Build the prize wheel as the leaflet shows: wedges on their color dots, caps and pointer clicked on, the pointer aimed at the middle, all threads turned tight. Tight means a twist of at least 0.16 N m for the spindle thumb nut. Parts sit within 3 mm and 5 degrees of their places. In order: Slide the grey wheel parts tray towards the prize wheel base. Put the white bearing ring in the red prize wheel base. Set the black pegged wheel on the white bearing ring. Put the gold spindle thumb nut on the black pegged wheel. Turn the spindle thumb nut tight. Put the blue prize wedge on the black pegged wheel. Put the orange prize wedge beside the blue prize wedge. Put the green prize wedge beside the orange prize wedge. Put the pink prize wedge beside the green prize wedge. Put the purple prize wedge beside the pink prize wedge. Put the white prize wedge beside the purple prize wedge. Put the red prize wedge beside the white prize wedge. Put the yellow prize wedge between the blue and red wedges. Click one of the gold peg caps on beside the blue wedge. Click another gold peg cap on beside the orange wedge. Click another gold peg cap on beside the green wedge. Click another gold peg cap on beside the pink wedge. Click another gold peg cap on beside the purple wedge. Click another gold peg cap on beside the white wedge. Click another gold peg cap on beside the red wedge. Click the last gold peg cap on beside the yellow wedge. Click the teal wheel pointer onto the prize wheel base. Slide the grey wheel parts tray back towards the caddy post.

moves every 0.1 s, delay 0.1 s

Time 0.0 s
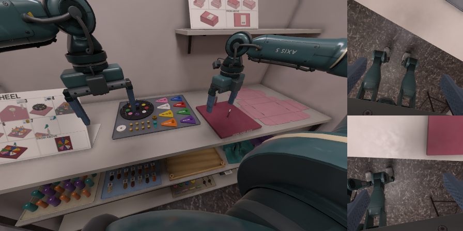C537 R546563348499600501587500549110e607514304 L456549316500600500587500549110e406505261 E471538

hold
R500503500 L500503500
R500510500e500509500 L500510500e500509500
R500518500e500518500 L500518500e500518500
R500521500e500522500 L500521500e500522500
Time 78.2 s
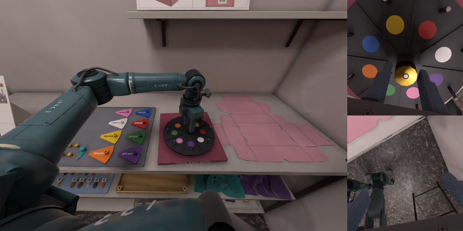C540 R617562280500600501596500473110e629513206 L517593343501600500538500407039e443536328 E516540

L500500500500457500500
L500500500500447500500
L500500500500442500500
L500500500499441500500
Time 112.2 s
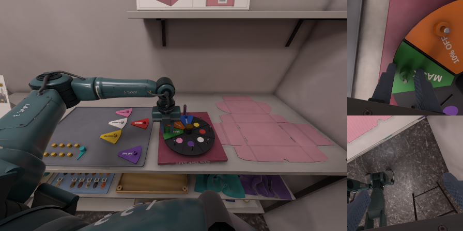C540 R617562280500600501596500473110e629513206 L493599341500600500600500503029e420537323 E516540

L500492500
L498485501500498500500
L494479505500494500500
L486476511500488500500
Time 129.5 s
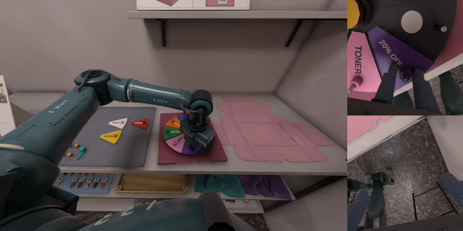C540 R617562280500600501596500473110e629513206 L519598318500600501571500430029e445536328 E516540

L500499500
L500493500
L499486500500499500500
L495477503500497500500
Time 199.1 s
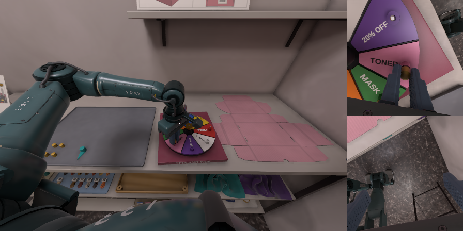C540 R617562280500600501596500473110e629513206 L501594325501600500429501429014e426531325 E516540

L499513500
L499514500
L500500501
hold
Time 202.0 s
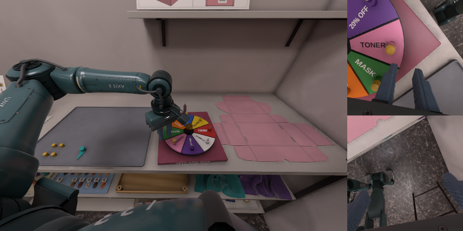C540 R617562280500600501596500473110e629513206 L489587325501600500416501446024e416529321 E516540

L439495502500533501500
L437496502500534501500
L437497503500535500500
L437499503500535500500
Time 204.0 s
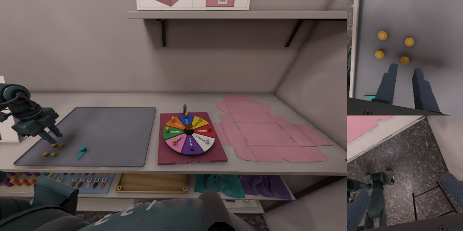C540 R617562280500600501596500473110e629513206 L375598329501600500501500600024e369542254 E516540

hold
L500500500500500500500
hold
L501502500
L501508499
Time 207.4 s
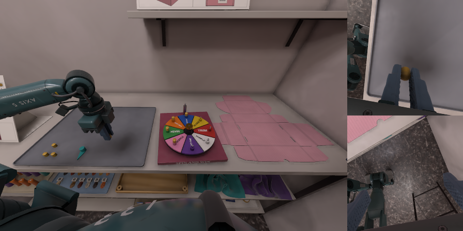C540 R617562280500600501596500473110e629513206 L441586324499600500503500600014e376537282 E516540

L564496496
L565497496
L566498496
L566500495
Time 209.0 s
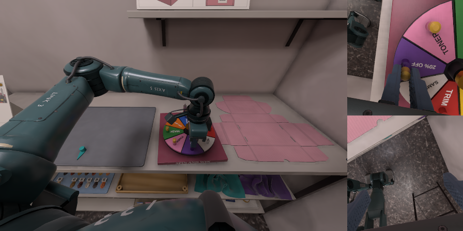C540 R617561280500600501596500473110e629513206 L518589318500600500502500600014e444528327 E516540

L500500500
hold
L501502500
L501504500
L501506500
L500506500
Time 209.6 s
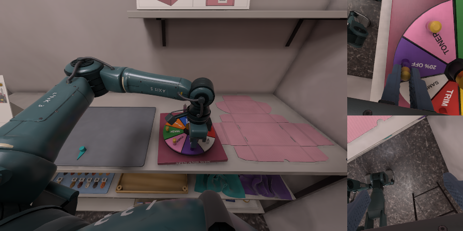C540 R617561280500600501596500473110e629513206 L518590318500600500503500600014e444529327 E516540

L500506500
L500506500
L500506500
L500506500
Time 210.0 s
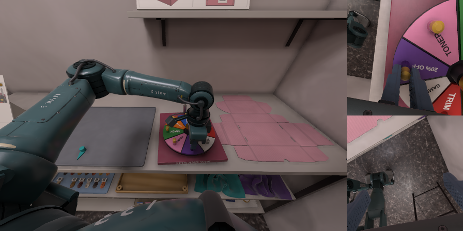C540 R617562280500600501596500473110e629513206 L518593318500600500502500600014e444530327 E516540

L500506500
L500506500
L500507500
L499508500
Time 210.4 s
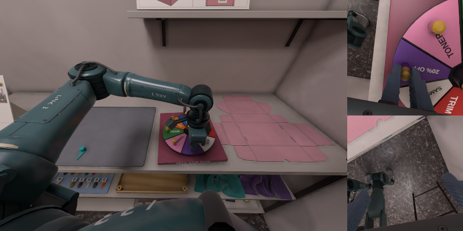C540 R617561280500600501596500473110e629513206 L518594318500600500503500600014e444531327 E516540

L499510500
L499512500
L499514500
L500501501500500500500
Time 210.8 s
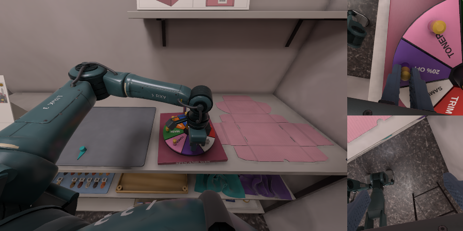C539 R617562280500600501596500473110e629513206 L519595318501600501503499600014e444532328 E516540

hold
L500501501499500500500
hold
hold
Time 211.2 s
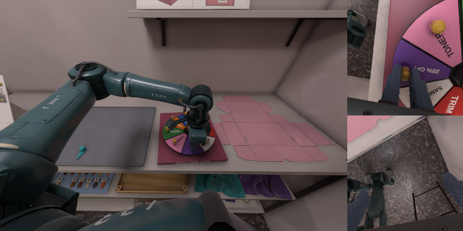C540 R617562280500600501596500473110e629513206 L519594318501600501503499600014e444531327 E516540

L499502500
L500500500
hold
hold
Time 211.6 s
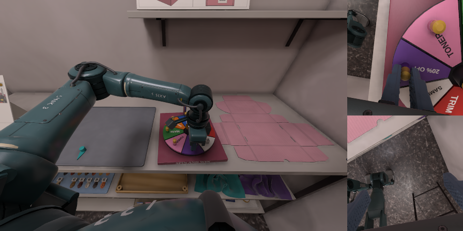C540 R617561280500600501596500473110e629513206 L519594318501600500503500600014e444531327 E516540

L500501500
L500500500
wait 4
L500500500500500500510
hold
hold
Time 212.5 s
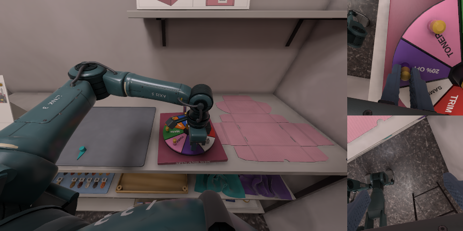C540 R617561280500600501596500473110e629513206 L519594318501600500503500600019e444531327 E516540

hold
L500498500
L499493500
L493487500
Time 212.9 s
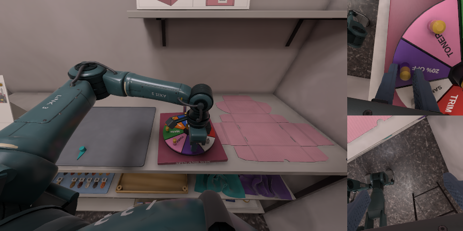C540 R617561280500600501596500473110e629513206 L518594318501600500503500600024e444531327 E516540

L484483500
L471483500
L457487500
L447490500
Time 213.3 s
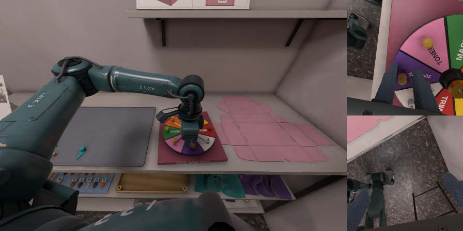C540 R617562280500600501596500473110e629513206 L510587318501600500503500600024e437528326 E516540

L439493500500500501500
L436495499
L435496499e435501467
L434497500
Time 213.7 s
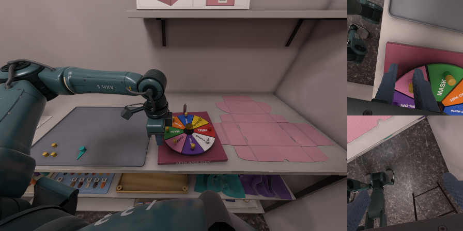C540 R617562280500600501596500473110e629513206 L484584318501600500503500600024e412528319 E516540

L435499500
L435500500
L434501500
L434502500
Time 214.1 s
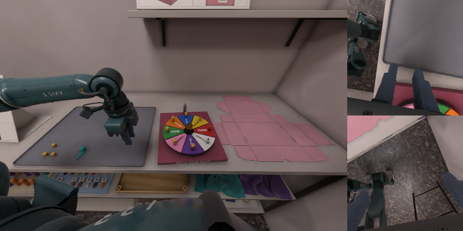C540 R617561280500600501596500473110e629513206 L457583318501600500503500600024e387532300 E516540

L434503500
L434504500
L434506501
L434507501e489512446
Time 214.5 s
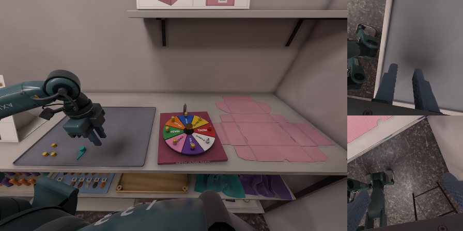C540 R617561280500600501596500473110e629513206 L430585317501600500503500600024e372538274 E516540

L434507501e493513451
L435509500
L435511500
L438512500
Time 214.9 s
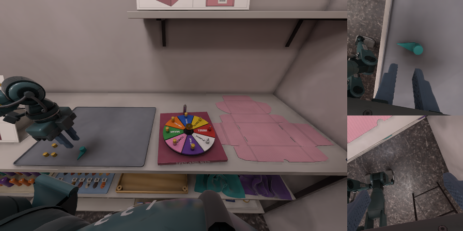C540 R617562280500600501596500473110e629513206 L403589317501600500503500600024e369543253 E516540

L444512500e501505480
L453513501
L463514501
L473514500
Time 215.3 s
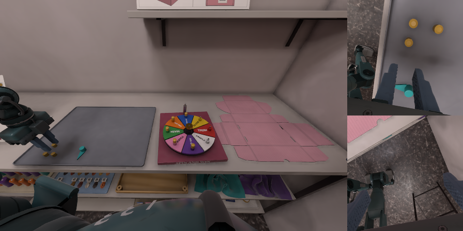C540 R617561280500600501596500473110e629513206 L380594317501600500503500600024e369544244 E516540

L484512500
L493509501
hold
L500501500
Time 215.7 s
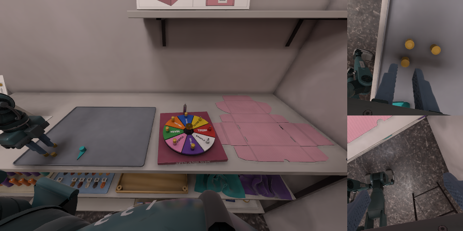C540 R617561280500600501596500473110e629513206 L374598317500600500503500600024e369544242 E516540

hold
hold
L500508500
L501515500
L501519500e500502500
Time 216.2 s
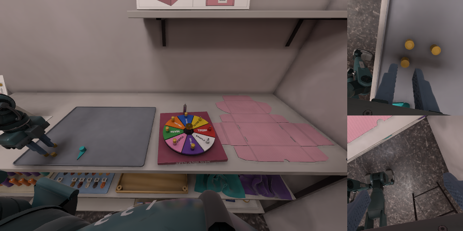C540 R617562280500600501596500473110e629513206 L374599317500600500503500600024e369544242 E516540

L500518500e500502500
L500515500e500501500
L500511500e500500502
Le500501501
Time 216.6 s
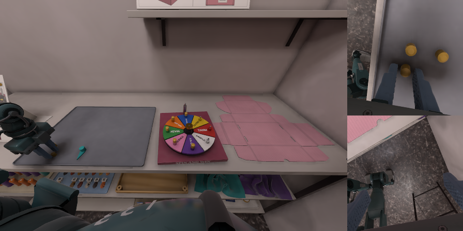C540 R617561280500600501596500473110e629513206 L374606317500600500503500600024e369544243 E516540

L500502500
hold
L500500500
L500500500500500500476
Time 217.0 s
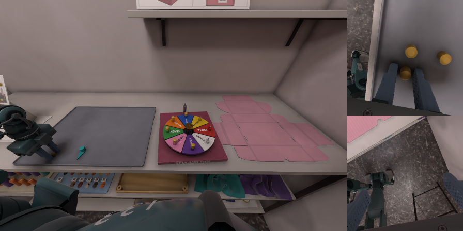C540 R617561280500600501596500473110e629513206 L375608317500600500503500600024e369544243 E516540

hold
hold
hold
L500499500
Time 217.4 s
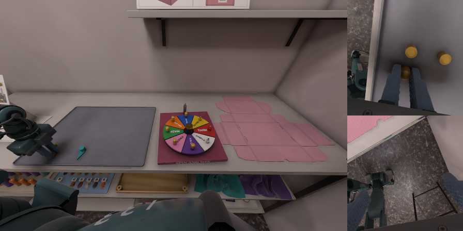C540 R617561280500600501596500473110e629513206 L375608317500600500503500600014e369544243 E516540

L500493500
L501486500
L508479500
L517476501
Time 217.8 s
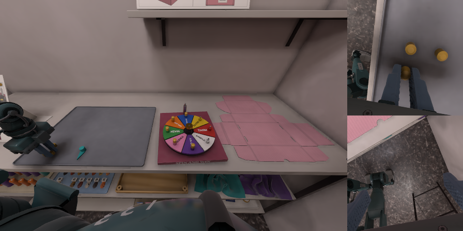C540 R617561280500600501596500473110e629513206 L375604317500600500503500600014e369544242 E516540

L532476502e500502508
L545479503
L556482504
L562485503
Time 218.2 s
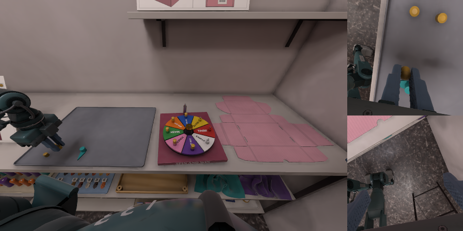C540 R617562280500600501596500473110e629513206 L390595318500600500503500600014e369545245 E516540

L565487503e500494535
L566489503e503495542
L566491503
L567491504
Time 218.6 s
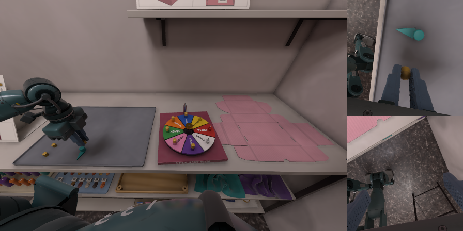C540 R617561280500600501596500473110e629513206 L417589319500600500503500600014e369542259 E516540

L566493504
L567493504
L567494504
L566496503e540483560
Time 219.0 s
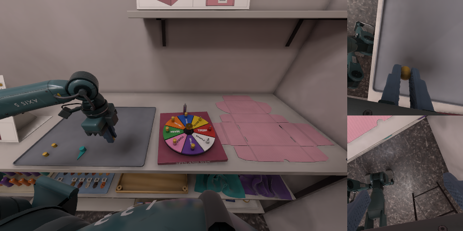C540 R617562280500600501596500473110e629513206 L445586321499600500503500600014e377536284 E516540

L567497503
L566497504
L567498504
L567498504500501499500
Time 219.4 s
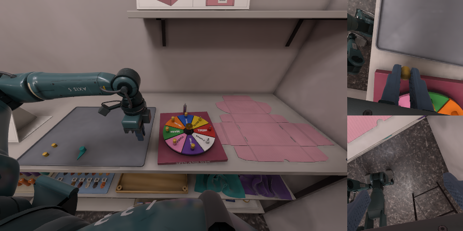C540 R617562280500600501596500473110e629513206 L473585322499600500503500600014e396530309 E516540

L567499504e565492533
L566501504e564492525
L566502505
L566503505
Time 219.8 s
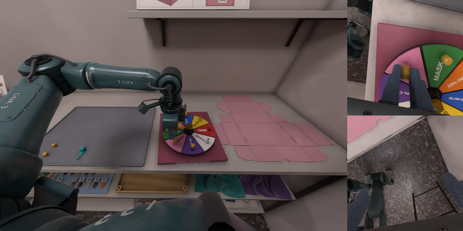C540 R617561280500600501596500473110e629513206 L501585324499600500504500600014e423526323 E516540

L561503505
L555504504
L545505504
L535506504
